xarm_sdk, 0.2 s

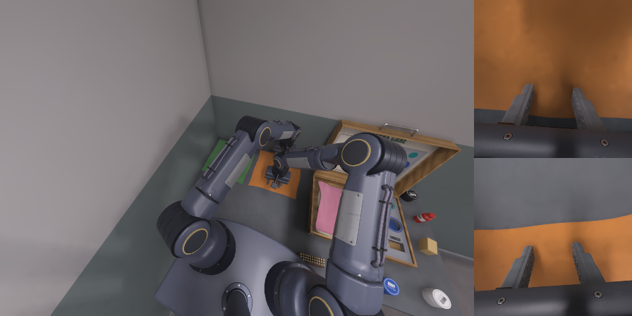R 454 21 24, 0 0 -100, -11 99 0, 48. L 627 38 25, 0 0 -100, -11 99 0, 48. Base. Head 26 54. Camera 40 32 774, 52 25 -81, 44 -90 0
right.set_servo_cartesian([454.2, 20.6, 23.8, -179.9, -0.1, -174.0])
right.set_gripper_position(368)
left.set_servo_cartesian([627.2, 38.2, 24.5, -179.9, 0.0, -173.7])
left.set_gripper_position(370)
base.move(0.0, 0.0, 0.0)
head.move(25.9, 54.4)

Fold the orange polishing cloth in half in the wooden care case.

right.set_servo_cartesian([455.2, 20.7, 19.1, -180.0, 0.0, -174.0])
left.set_servo_cartesian([627.4, 37.8, 19.6, -179.9, 0.0, -173.7])
base.move(0.1, 0.2, 0.0)
